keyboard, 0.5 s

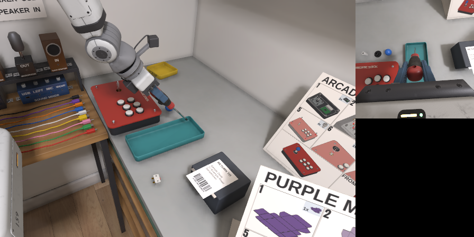R -32 366 553, 55 78 30, 50 -2 -87, 31. Base. Camera 554, 4 63 77, 100 -6 0

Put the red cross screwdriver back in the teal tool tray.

> d13 f16 s1 i4 e1 l4 x9
